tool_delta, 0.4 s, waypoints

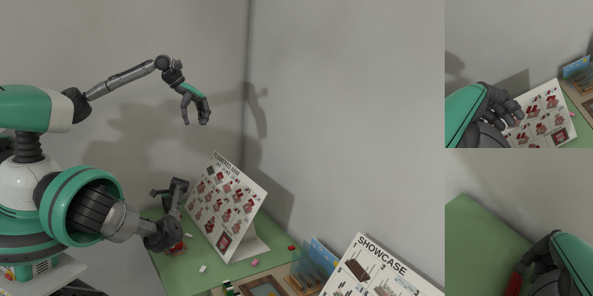R -210 863 1319, -1 100 2, -45 -2 89, 22, tips 15 21 124, 15 72 126, 6 44 74, -10 40 66, -21 39 59. L -79 379 1146, 5 94 -35, -91 -10 -40, 45, tips 15 -17 124, 21 -77 125, 4 -77 125, -13 -77 122, -28 -80 109. Base. Camera 878, 1 38 92, 100 -3 0

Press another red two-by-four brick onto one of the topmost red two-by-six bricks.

R500501502499500499481t500503500i500494500m500500499r500500500l501500499 L500500500500500500501t500500500i500500500m500500500l500500500 B500500500
